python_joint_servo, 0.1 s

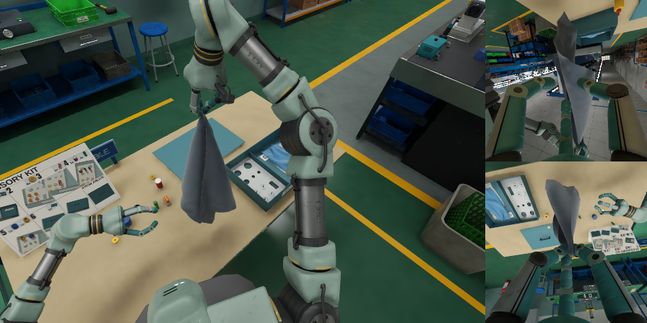R joints 132 17 -86 54 -126 149 89, 520 -119 661, 17 12 -98, 23 96 16, 0, tips 0 -5 148, 8 6 149, -6 4 149. L joints 39 44 -38 101 -80 69 33, 483 88 278, 5 -97 -25, 91 14 -38, 41, tips 0 28 147, 24 -14 146, -25 -14 146. Torso joints 455. Base. Camera 14 -30 1062, 59 -25 -77, -33 -94 5
right.servo_j([2.310, 0.290, -1.506, 0.940, -2.203, 2.594, 1.556])
right.gripper.move(0.000)
right.move_thumb(0.000, -0.005, 0.148)
right.move_index(0.008, 0.006, 0.149)
right.move_middle(-0.006, 0.004, 0.149)
left.servo_j([0.680, 0.761, -0.657, 1.764, -1.404, 1.210, 0.575])
left.gripper.move(0.041)
left.move_thumb(0.000, 0.028, 0.147)
left.move_index(0.024, -0.014, 0.146)
left.move_middle(-0.025, -0.014, 0.146)
torso.move(0.455)
base.move(0.000, 0.000, 0.000)

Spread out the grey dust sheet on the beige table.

right.servo_j([2.315, 0.289, -1.520, 0.941, -2.182, 2.582, 1.691])
right.gripper.move(0.009)
right.move_thumb(0.000, 0.010, 0.140)
right.move_index(-0.010, -0.006, 0.136)
right.move_middle(0.013, -0.007, 0.136)
left.servo_j([0.678, 0.746, -0.661, 1.758, -1.414, 1.214, 0.461])
left.move_thumb(0.000, 0.029, 0.147)
left.move_index(0.025, -0.015, 0.147)
left.move_middle(-0.025, -0.014, 0.147)
torso.move(0.456)
